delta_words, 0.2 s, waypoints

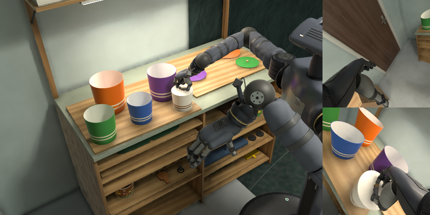R 52 944 1429, -2 100 1, -83 -2 56, 2, tips 18 34 105, 19 58 107, 7 45 63, -10 43 56, -22 41 51. L 102 651 656, 0 100 0, 99 0 12, 96, tips 15 12 123, 21 -106 124, 4 -106 125, -13 -107 122, -28 -104 102. Base. Camera 1056, -4 59 81, 100 6 0

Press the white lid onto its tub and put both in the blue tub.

R left 1 up 10 near 3 tipaway 0 close 2t500503499i500496498m500500500r500500500l501499501 L right 2 up 1 near 2 tipaway 0
